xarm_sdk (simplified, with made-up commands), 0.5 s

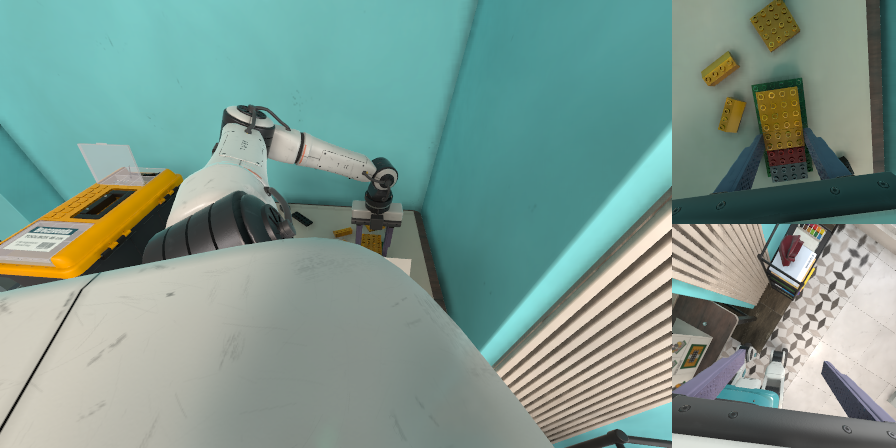R 343 -144 419, 0 0 -100, 0 -100 0, 128. L 346 551 67, 0 1 -100, 92 -39 0, 66. Base. Head 73 40. Camera 95 82 606, 22 74 -64, 96 -29 0
right.set_servo_cartesian([343.5, -143.9, 418.7, -179.9, 0.0, 0.0])
right.set_gripper_position(850)
left.set_servo_cartesian([346.0, 551.2, 67.0, -179.9, -0.5, 67.1])
left.set_gripper_position(439)
base.move(0.0, 0.0, 0.0)
head.move(73.4, 39.8)

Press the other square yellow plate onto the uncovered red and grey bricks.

right.set_servo_cartesian([343.3, -144.0, 419.0, -179.9, 0.0, 0.0])
left.set_servo_cartesian([347.5, 554.0, 90.8, -179.8, -0.5, 66.2])
left.set_gripper_position(517)
base.move(-0.2, -0.1, 0.0)
